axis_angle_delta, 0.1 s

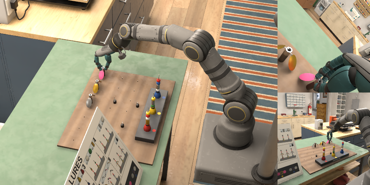R 612 -165 52, 0 0 -100, 100 0 0, 5, tips 12 30 104, 21 48 106, 5 48 105. Base. Camera 171 1218 1232, 15 -72 -67, -97 -23 3

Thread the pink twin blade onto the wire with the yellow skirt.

position: 0.0 0.0 0.8; rotation: -0.06 -0.34 -0.94 0.2; gripper: 0.0; thumb: 0.1 0.6 -0.2; index: -0.1 -0.4 -0.2; middle: 0.0 -0.2 -0.1
